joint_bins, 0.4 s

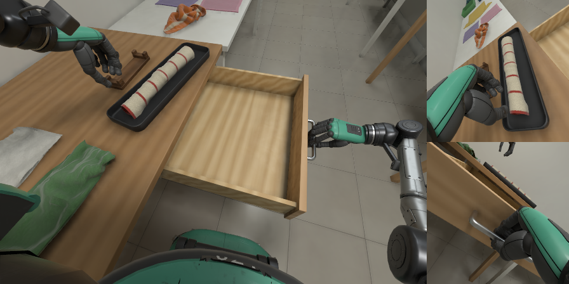R joints 33 22 6 59 86 -100 -96, 504 -233 760, 4 55 -84, 7 83 55, 0, tips 15 43 122, 21 53 126, 3 48 124, -12 52 121, -28 59 110. L joints 54 105 -38 134 77 -55 43, 436 333 1010, 8 -1 -100, -100 0 -8, 26, tips 15 -26 124, 21 -68 125, 4 -67 125, -13 -68 122, -28 -70 109. Torso joints 224. Base. Head 11 49. Camera 138 17 1261, 53 13 -84, 20 -98 -3

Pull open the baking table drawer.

129 130 129 125 128 126 126 0 128 128 128 128 128 128 128 128 128 128 128 128 128 128 128 128 128 128 128 128 128 128 69 128 128 128 128 128 128 128 128 128 128 128 128 128 128 128 128 128 128 128 128 128
